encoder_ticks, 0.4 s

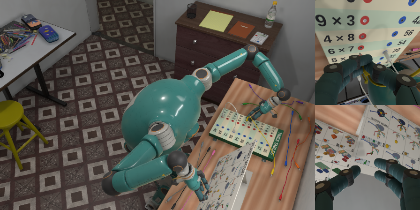R joints 149 131 -79 123 117 -94 -90, 368 -398 1080, 46 21 -86, -49 87 -5, 22, tips 0 -20 145, 12 19 147, -12 19 147. L joints 122 88 -106 101 -44 87 -62, 394 284 850, -51 -33 -79, 10 -94 33, 0, tips 0 3 141, 12 0 144, -12 -13 147. Torso joints 358. Base. Camera 491 -1016 2193, -33 61 -72, 88 48 0
3749,3537,1151,3449,3374,981,1026,22,0,-20,145,12,19,147,-12,19,147,3439,3049,844,3196,1552,3034,1339,0,0,3,141,12,0,144,-12,-13,147,358,0,0,2048

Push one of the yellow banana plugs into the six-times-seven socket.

3749,3537,1151,3449,3374,981,1026,22,0,-20,146,12,19,147,-12,19,147,3433,3051,845,3214,1554,3018,1349,0,0,0,140,12,2,143,-12,-4,143,358,0,0,2048
